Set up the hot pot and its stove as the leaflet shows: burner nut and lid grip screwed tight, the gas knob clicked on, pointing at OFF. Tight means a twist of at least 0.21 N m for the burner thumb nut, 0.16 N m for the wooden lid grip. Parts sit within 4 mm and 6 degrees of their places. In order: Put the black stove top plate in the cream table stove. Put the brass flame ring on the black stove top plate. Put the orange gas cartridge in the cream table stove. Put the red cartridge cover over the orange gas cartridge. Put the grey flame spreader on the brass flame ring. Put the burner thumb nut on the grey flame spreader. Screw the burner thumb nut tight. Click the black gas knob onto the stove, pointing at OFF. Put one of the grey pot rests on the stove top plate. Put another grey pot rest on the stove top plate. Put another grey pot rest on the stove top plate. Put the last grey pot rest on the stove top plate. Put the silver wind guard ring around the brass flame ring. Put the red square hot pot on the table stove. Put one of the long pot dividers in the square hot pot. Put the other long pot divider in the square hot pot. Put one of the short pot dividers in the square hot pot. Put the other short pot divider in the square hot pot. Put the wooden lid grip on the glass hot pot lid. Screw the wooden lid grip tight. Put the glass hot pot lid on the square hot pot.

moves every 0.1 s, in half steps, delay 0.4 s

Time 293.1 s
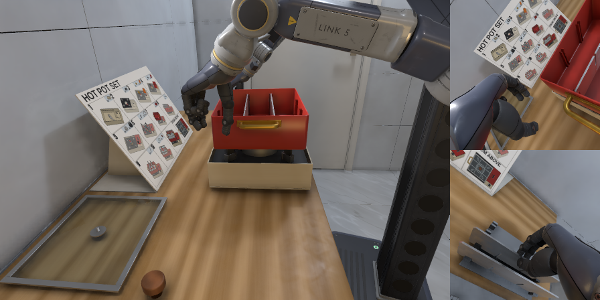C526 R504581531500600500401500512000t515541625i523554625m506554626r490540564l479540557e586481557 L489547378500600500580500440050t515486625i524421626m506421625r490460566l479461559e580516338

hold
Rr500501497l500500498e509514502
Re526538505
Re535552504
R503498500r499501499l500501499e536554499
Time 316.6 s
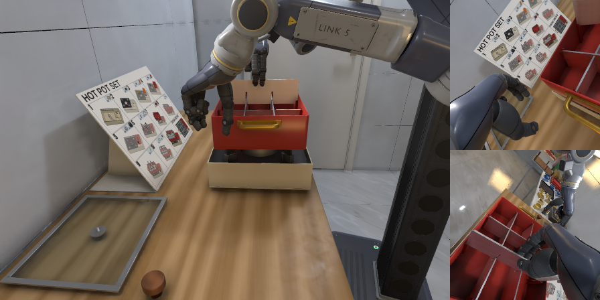C526 R519538435498600497483497402000t515540624i523552625m506553625r490543556l478542551e570517514 L489547378500600500580500440050t515486625i524421626m506421625r490460566l479461559e580516339

R503542502
R502530501
R502516501
hold
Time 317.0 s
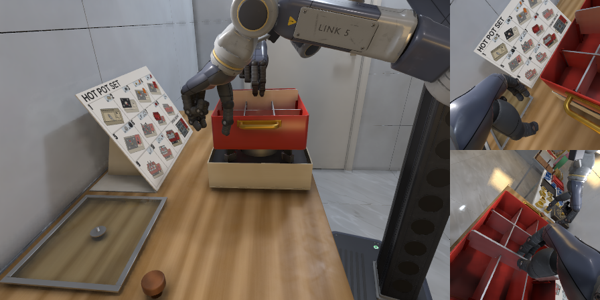C526 R519547435498600497483497402000t515540624i523552625m506553625r490543556l478542551e573521514 L489547378500600500580500440050t515486625i524421626m506421625r490460566l479461559e580516339

hold
hold
Rt500508498i499495498m500497499
Rt501500500i500499500m500499500
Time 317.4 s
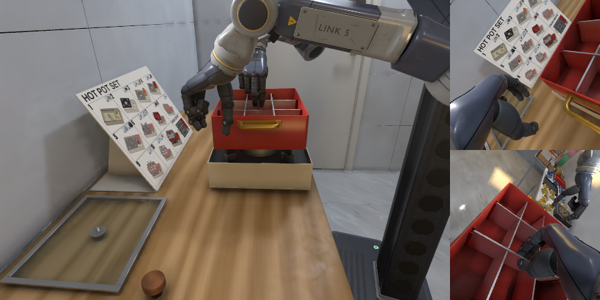C526 R519552435498600497483497402000t515540624i523552625m506553625r490543556l478542551e575522513 L489547378500600500580500440050t515486625i524421626m506421625r490460566l479461559e580516339

Rt500499500i500502500m500502500
Rt500498500i500503500m500503500
Rt500497500i500504500m500504500
Rt500494500i500508500m500506500r500499502l500499501
Rt500495500i500506500r500500504l501498504
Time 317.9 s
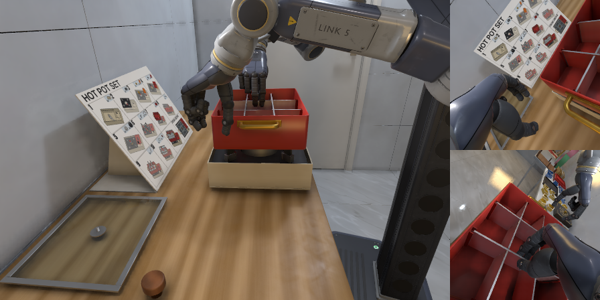C526 R519552435498600497483497402002t515538625i524553626m506555626r490543556l478542551e575522513 L489547378500600500580500440050t515486625i524421626m506421625r490460566l479461559e580516339

Rr500499504l500499503
Rr500498506l501498505
Rr500498505l500500503
R504488501r500499504l500500503 L502498501500498500500t500501500i500499500m500499500
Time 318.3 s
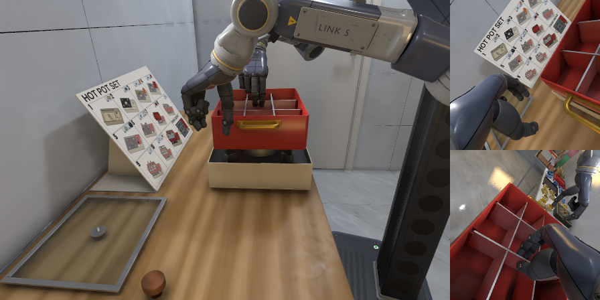C526 R519552435498600497483497402012t515533625i524560626m506560625r490542558l478541552e575522513 L489547378500600500580500440050t515486625i524421626m506421625r490460566l479461559e580516339

R504468501r500500502l500500502 L502496501500494500500
R504448511498504499500r500500502 L502494504500486500500
R507436528498510499500 L502494504500478500500m500499500
R513444552500518500500l501500501e510494533 L501492506499474502500
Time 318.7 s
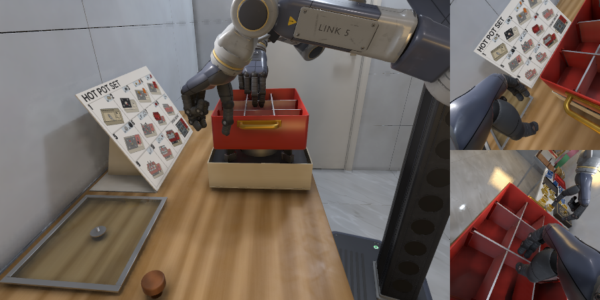C526 R520550435498600497483497402014t515532625i524561626m506561625r490540564l478540557e575522513 L489547378500600500581500441051t515486625i524421626m506421625r490460566l479461559e580516339

R520472580500526500500e539514544 L500492507499468502500
R524492598500532500500 L498492509500466500500
R524498601501534498500l500499501 L498490509500466500500
R523498600501534498500 L498490506499464502500
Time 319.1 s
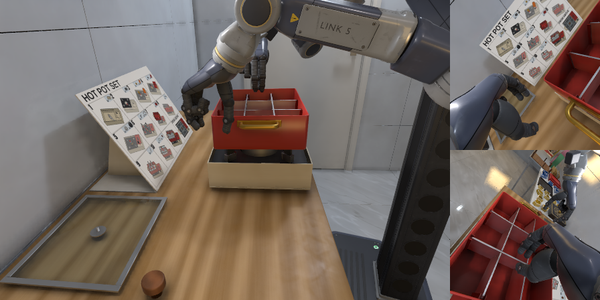C526 R521538443498600497473497404014t515532625i524561626m506561625r490540566l478540559e575520518 L488546379500600500590500456052t515487625i524420626m506420625r490460566l479461559e581518340

R523500600501534498500 L499492504500464500500
R523500600503534500500 L498492506500464500500e482508511
R524498601504534498500 L497492508500464500500
R524498601502534497500 L498492509500466500500
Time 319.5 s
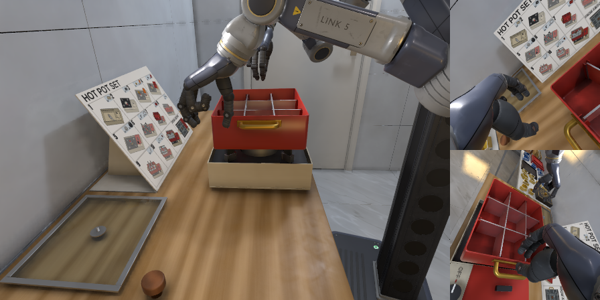C526 R526537465498600497448496414014t515532625i524561626m506561625r490540566l478539560e590528525 L487544380499600500598500483052t515487625i524420626m506420625r490460566l479461559e580521343

R524500601501534498500 L500492507500466500500
R523500602501534498500e548512496 L498492506498464499500
R523498600501534498500e541508498 L498492506498464499500
R523498600501534498500e535506496 L498492506500468500500
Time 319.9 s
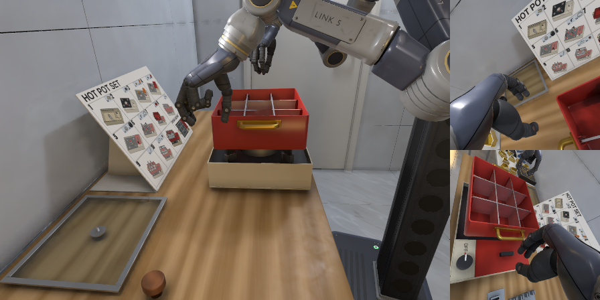C526 R530537485498600499430498429014t515532625i524561626m506561625r490540566l478539560e605533525 L487543381500600500600500507052t515487625i524420626m506420625r490460566l479461559e575524347

R521498601501534498500 L499494504500470500500
R523498600501534498500 L499496504500476500500
R523498600501534498500 L500496503499486502500
R523498600501534498500 L502496501498492499500
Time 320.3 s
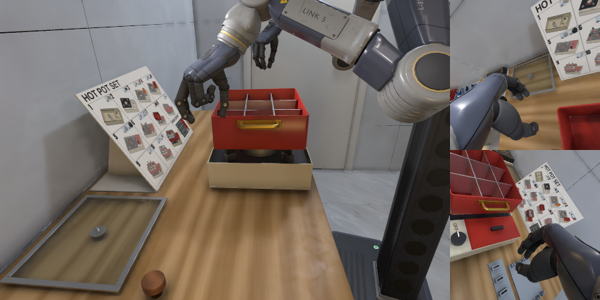C526 R535537508498600499413498450014t515532625i524561626m506561625r490540566l478539560e615535524 L486541383500600500594500533052t515487625i524420626m506420625r490460566l479461559e568525350

R523498600501534498500 L502498501500494500500
R523498600501534498500 L502498501500496500500
R524498598501536498500e513492520
R523498590500532500500
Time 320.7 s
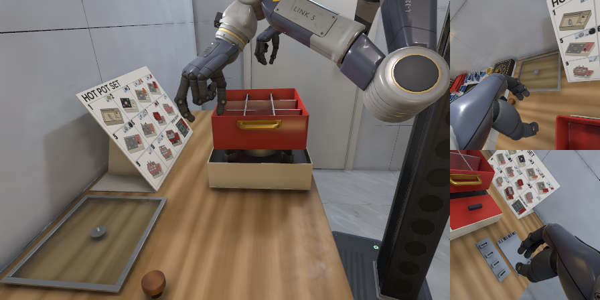C526 R540537533499600500402499478014t515532625i524561626m506561625r490540566l478539560e620536523 L485541383500600500589500546052t515487625i524420626m506420625r490460566l479461559e564525352

R518498576500526500500
R514498555503520500500
R509498534503512500500
R504498518500506500500
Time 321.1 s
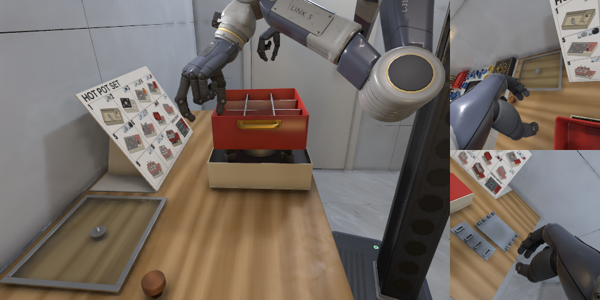C526 R545537554500600499400500503014t515532625i524561626m506561625r490540566l478539560e622534527 L485541384500600500588500547052t515487625i524420626m506420625r490460566l479461559e563525352

R502498507
hold
hold
hold
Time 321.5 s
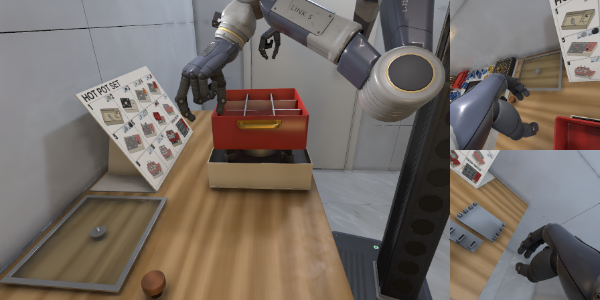C526 R546536561500600500401500512014t515532625i524561626m506561625r490540566l478539560e622533529 L485541384500600500588500547052t515487625i524420626m506420625r490460566l479461559e564525352

hold
R502500497
hold
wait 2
B500503501
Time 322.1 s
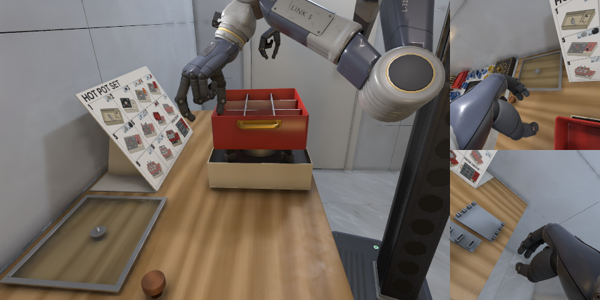C526 R546537561500600500401500511014t515532625i524561626m506561625r490540566l478539560e622533529 L485541384500600500588500547052t515487625i524420626m506420625r490460566l479461559e564525352

B502512503
B504525506
B506537508
B507547510
R496496489 B508554512
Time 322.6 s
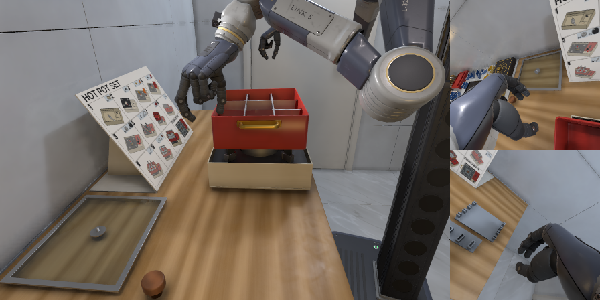C526 R546537560500600500401500511014t515532625i524561626m506561625r490540566l478539560e621533527 L485540383500600499588500547052t515487625i524420626m506420625r490460566l479461559e563525350

B508557513
B508557513
B508554513
B507549512
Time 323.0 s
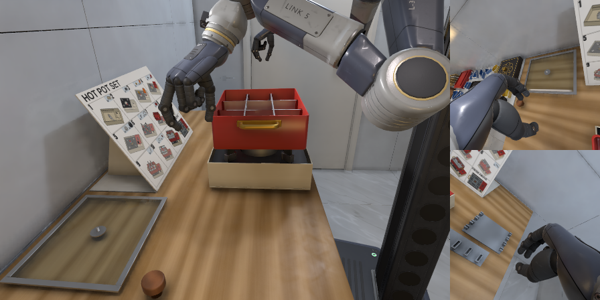C526 R533537542500600500400500508014t515532625i524561626m506561625r490540566l478539560e608533510 L477541363500600499587500549052t515487625i524420626m506420625r490460566l479461559e555525331

B506540509
B504529507
B502517504
hold
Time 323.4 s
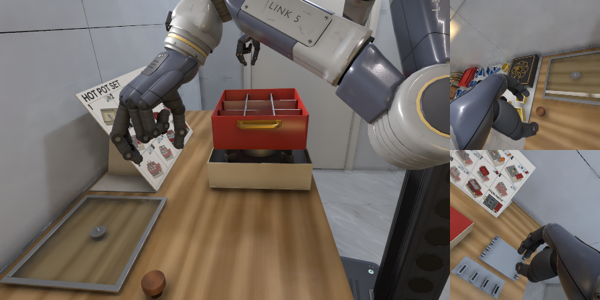C526 R516536516500600500400500504014t515532625i524561626m506561625r490540566l478539560e593533488 L468541335501600500585500553052t515487625i524420626m506420625r490460566l479461559e548525307

hold
hold
hold
hold
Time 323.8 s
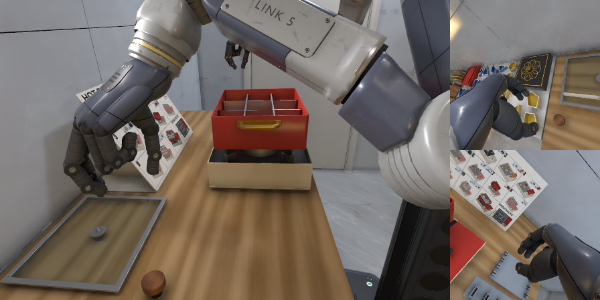C526 R509536504501600500400501503014t515532625i524561626m506561625r490540566l478539560e588533480 L464541322501600500584499554052t515487625i524420626m506420625r490460566l479461559e545525299

hold
hold
hold
hold
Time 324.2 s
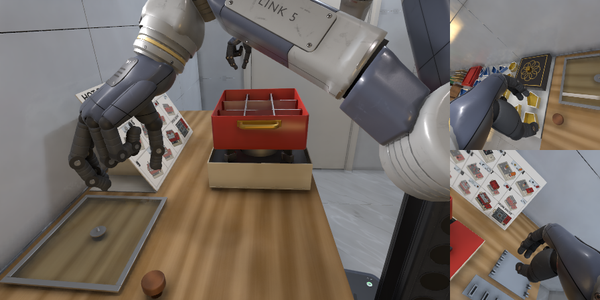C526 R509537505500600500400500503014t515532625i524561626m506561625r490540566l478539560e588533480 L465541324500600500584500554052t515487625i524420626m506420625r490460566l479461559e545525299

R502502501 L502502501
R501514498e499514502 L501514498e497514500
R501530498e499532502 L501530498e498532499
R503542500e500542500 L503542500e500542500
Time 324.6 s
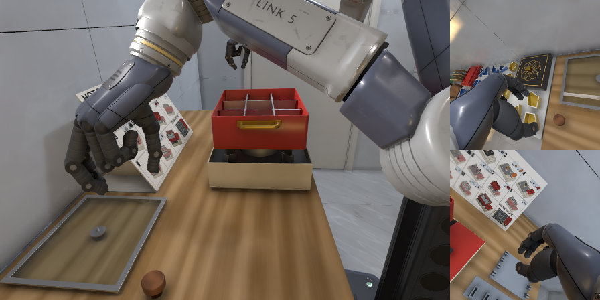C526 R509537505500600500400500503014t515532625i524561626m506561625r490540566l478539560e588533480 L464541323500600500584500554052t515487625i524420626m506420625r490460566l479461559e545525299

R503546500e501544496 L503546500e503544502
R503546500e501542496 L503546500e503542502
R503536500e499538502 L503536500e497538500
R503520500e497528508 L503520500e491528496
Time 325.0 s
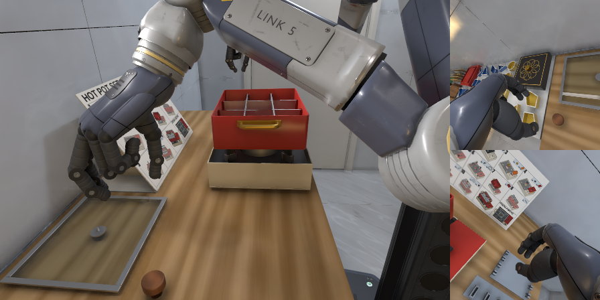C526 R509542505500600500400500503014t515532625i524561626m506561625r490540566l478539560e588539480 L464546323500600500584500554052t515487625i524420626m506420625r490460566l479461559e545531299

hold
hold
hold
hold
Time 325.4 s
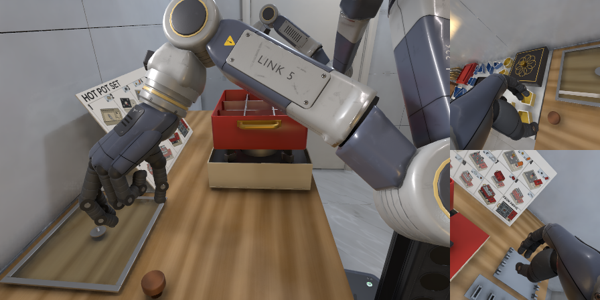C526 R509551505500600500400500503014t515532625i524561626m506561625r490540566l478539560e588548480 L464555323500600500584500554052t515487625i524420626m506420625r490460566l479461559e545540299

hold
L500518500
L500540500
L501562498
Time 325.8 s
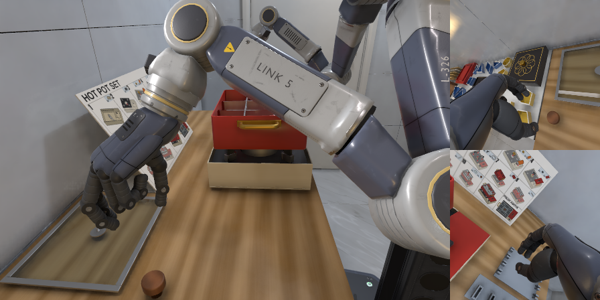C526 R509551505500600500400500503014t515532625i524561626m506561625r490540566l478539560e588548480 L464555323500600500584500554052t515487625i524420626m506420625r490460566l479461559e545540299

L501576498e542522524
L503576500e539518522
L503570500e533516520
L503552500e522512514
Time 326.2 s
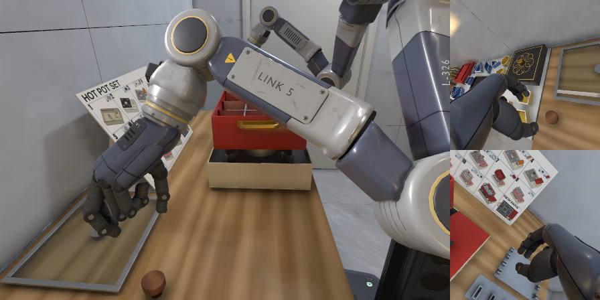C526 R509551505500600500400500503014t515532625i524561626m506561625r490540566l478539560e588548480 L464561323501600500584500554052t515487625i524420626m506420625r490460566l479461559e550543302

L502532501
L501514498
hold
hold
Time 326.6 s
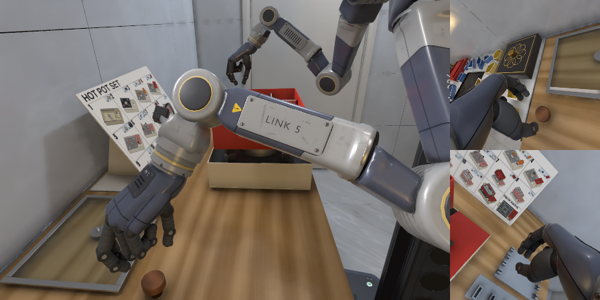C526 R509551505500600500400500503014t515532625i524561626m506561625r490540566l478539560e588548480 L464578323501600500584500554052t515487625i524420626m506420625r490460566l479461559e557546306

hold
L503514500502500501500
L503530500
L501538498
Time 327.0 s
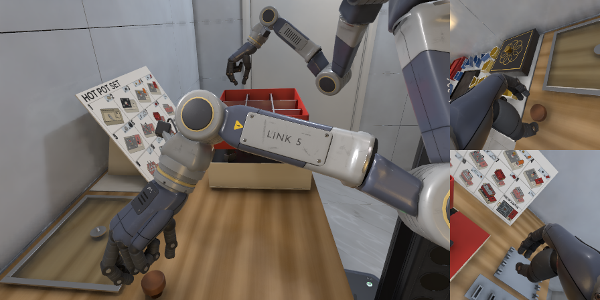C526 R509551505500600500400500503014t515532625i524561626m506561625r490540566l478539560e588548480 L464581323500600500584500554052t515487625i524420626m506420625r490460566l479461559e557547307

L501538498499500502500
L503532500
L503524500
L503512500
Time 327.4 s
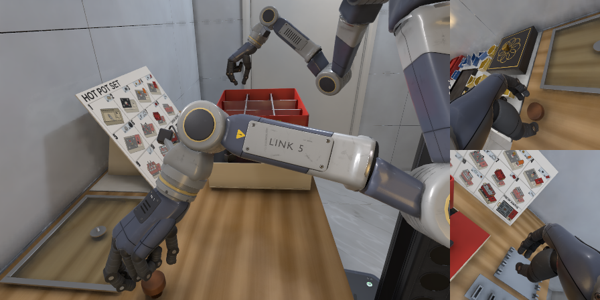C526 R509551505500600500400500503014t515532625i524561626m506561625r490540566l478539560e588548480 L464586323500600500584500554052t515487625i524420626m506420625r490460566l479461559e559548308

hold
hold
Lt500495500i500505500m500505500
hold
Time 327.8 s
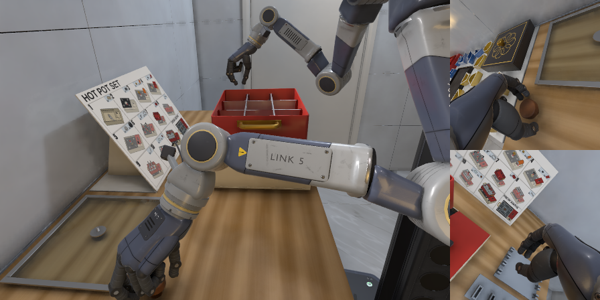C526 R509551505500600500400500503014t515532625i524561626m506561625r490540566l478539560e588548480 L464592323500600500584500554052t515487625i524420626m506420625r490460566l479461559e561549310

Lt500495500i500506500m500505500
Lt500495500i500507500m500505500
Lt500495500i500507500m500505500
Lt500495500i500507500m500505500
Lt500495500i500508500m500505500
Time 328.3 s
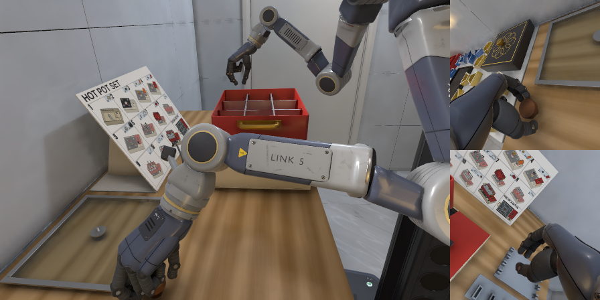C526 R509551505500600500400500503014t515532625i524561626m506561625r490540566l478539560e588548480 L464592323499600500584500554042t515482625i524426626m506425625r490460566l479461559e561549310

Lt500499499i500502499m500505500
Lm500505500
Lm500503500
Lt501489499i499508499m500502499r500500499
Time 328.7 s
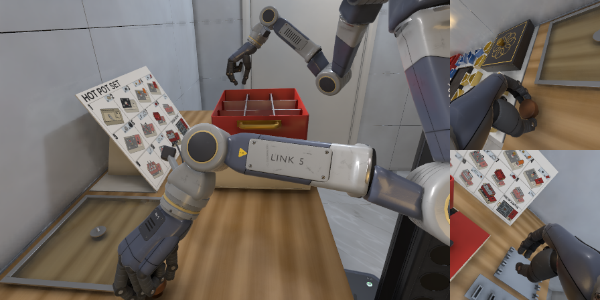C526 R509551505500600500400500503014t515532625i524561626m506561625r490540566l478539560e588548480 L464592323499600500584501554033t515479625i524431626m506430625r490460566l479461559e561549310

Lt501483497i499511498m500504498r500500497l500500497
Lt501483497
Lm500505498r500500497
Lr500500497l501499498
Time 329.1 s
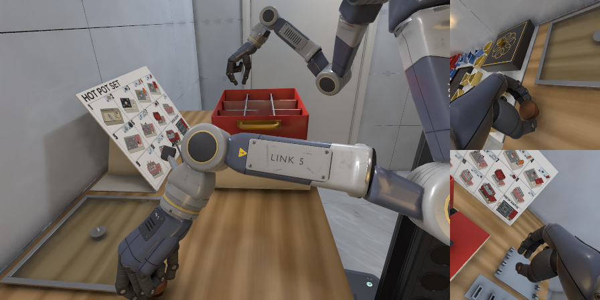C526 R509551505500600500400500503014t515532625i524561626m506561625r490540566l478539560e588548480 L464592323499600500584501554032t515480624i524432625m506433626r490460566l479461559e561549310

Lm500506498l501499498
Lt502483497r500500497l501499498
L501496498i498510498r500500497l500500498
L501480498t502483496l500500498e493496490
L498460503t502482496i498511497r500499497l500500498e484494488
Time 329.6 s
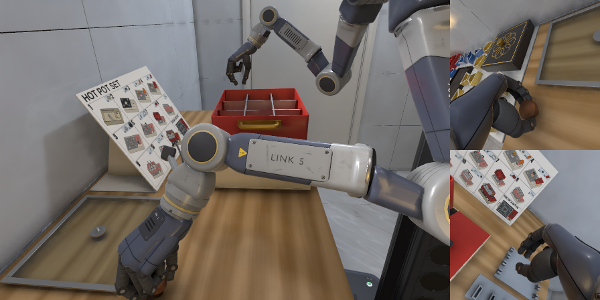C526 R509551505500600500400500503014t515532625i524561626m506561625r490540566l478539560e588548480 L464592323499600500584501554030t514478625i525433626m507433625r490460561l479460555e561549310

L487448520500496500500m499507497l500499498e461496496
L477444540500492500500e434496501
L466450559500488500500t503482496r499499499l500499499e412490504
L456458572500486500500t503481495e396482512
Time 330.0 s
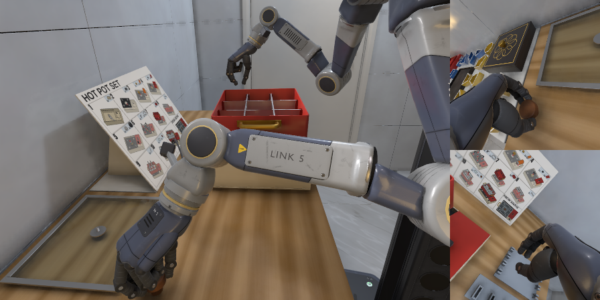C526 R509551505500600500400500503014t515532625i524561626m506561625r490540566l478539560e588548480 L464587323499600500584501554030t514478625i524433626m507433625r490460558l479459553e560548308

L453462575500484500500t503480495i498512497r500499499e390474520
L452462577500484500500r500498499e391470528
L455462576499486502500m500507497e397466537
L456462575500488503500e406464545
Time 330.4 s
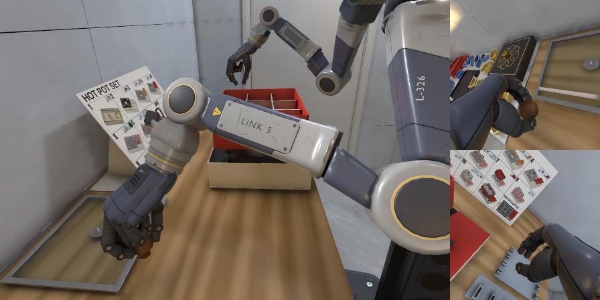C526 R509551505500600500400500503014t515532625i524561626m506561625r490540566l478539560e588548480 L456576335500600500579500562030t515478625i524433626m506433625r490459557l478458551e541546309

L463466565502488501500e424466545
L473474550500490500500
L482482531500494500500
L490488517
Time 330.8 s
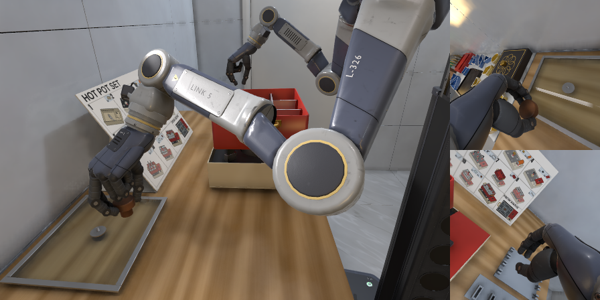C526 R509551505500600500400500503014t515532625i524561626m506561625r490540566l478539560e588548480 L444567354499600500570501571030t515478625i524433626m506433625r490457556l478458551e519538317

L497496508502500501500
hold
hold
L501498498
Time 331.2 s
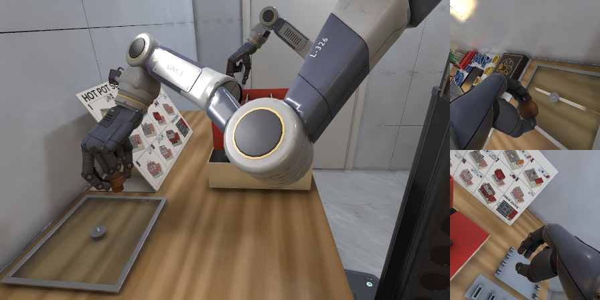C526 R509551505500600500400500503014t515532625i524561626m506561625r490540566l478539560e588548480 L441564361499600499567501574030t515478625i524433626m506433625r490457556l478458551e510534324

hold
hold
L502498497
L502500497500498500500
L502500497
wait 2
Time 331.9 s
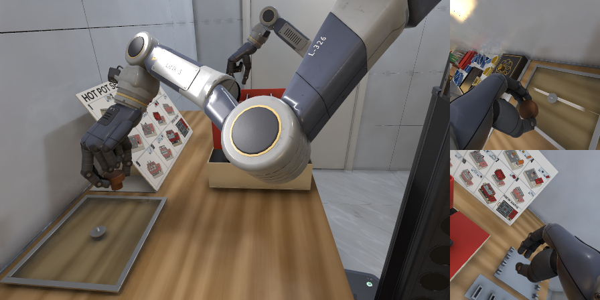C526 R509551505500600500400500503014t515532625i524561626m506561625r490540566l478539560e588548480 L440564361499600500567501574030t515478625i524433626m506433625r490457556l478458551e510534324

hold
B504499502
B514496509
B526493517
B535491522
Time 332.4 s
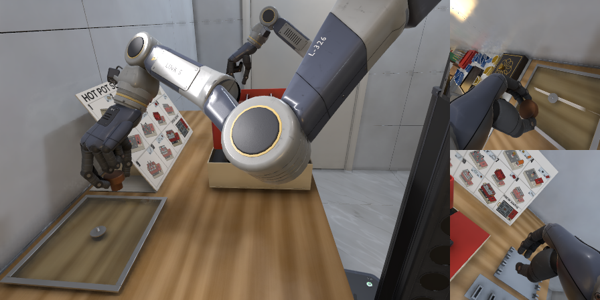C526 R509551505500600500400500503014t515532625i524561626m506561625r490540566l478539560e588548480 L440564361499600500567501575030t515478625i524433626m506433625r490457556l478458551e510534324

B536490523
B530491520
B518495512
hold
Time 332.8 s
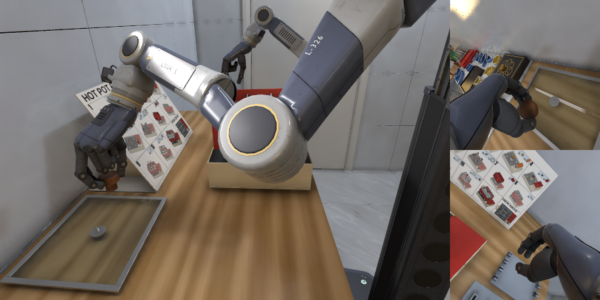C526 R499550506500600500400500499014t515532625i524561626m506561625r490540566l478539560e575548485 L435563359499600500564501577030t515478625i524433626m506433625r490457556l478458551e504534326

hold
hold
hold
hold
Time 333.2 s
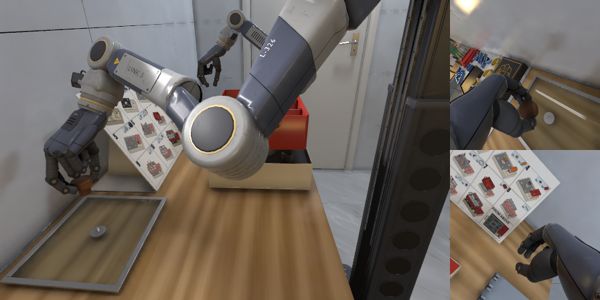C526 R481552508501600500400501494014t515532625i524561626m506561625r490540566l478539560e563548489 L425565358500600499560501580030t515478625i524433626m506433625r490457556l478458551e499534327

hold
hold
hold
hold
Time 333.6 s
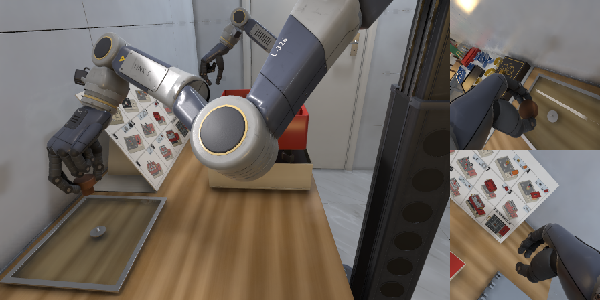C526 R483551507500600500400500494014t515532625i524561626m506561625r490540566l478539560e564548489 L427564357499600500560501580030t515478625i524433626m506433625r490457556l478458551e499534327

hold
R500504500 L500504500
R500516500e499516502 L500516500e499516502
R501532498e498534503 L503532500e497532500
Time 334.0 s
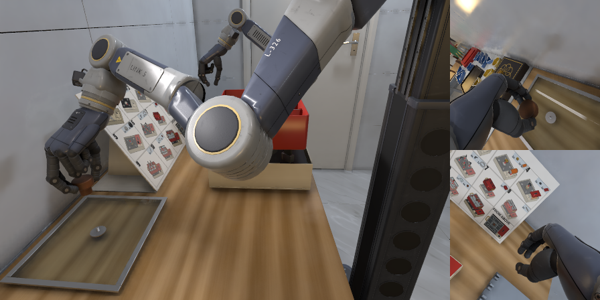C526 R483551507500600500400500494014t515532625i524561626m506561625r490540566l478539560e564548489 L427564357499600500560501580030t515478625i524433626m506433625r490457556l478458551e499534327

R504542498e499542502 L503542500e499542502
R503542500e500542500 L501542498e499542502
R501536498e498540503 L501536498e497540500
R501524498e496528505 L501522498e497528500
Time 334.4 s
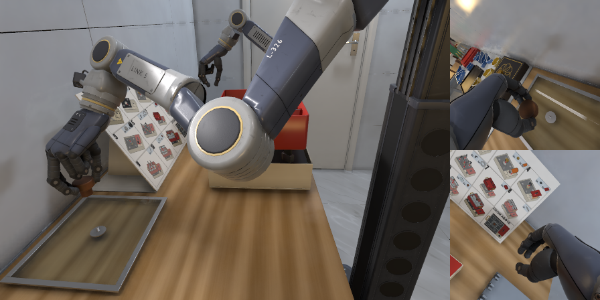C526 R483555507500600500400500494014t515532625i524561626m506561625r490540566l478539560e564552489 L427568358499600500560501580030t515478625i524433626m506433625r490457556l478458551e499538327

hold
hold
hold
hold
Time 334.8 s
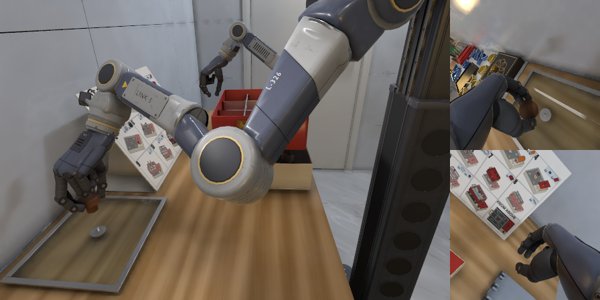C526 R483563507500600500400500494014t515532625i524561626m506561625r490540566l478539560e564560489 L426576357499600500560501580030t515478625i524433626m506433625r490457556l478458551e499546327

hold
L502510501
L502520501
L502520501
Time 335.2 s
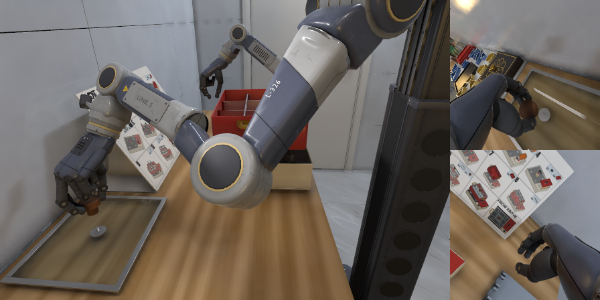C526 R483563507500600500400500494014t515532625i524561626m506561625r490540566l478539560e564560489 L426576357499600500560501580030t515478625i524433626m506433625r490457556l478458551e499546327

L502514501
hold
L501500498
hold
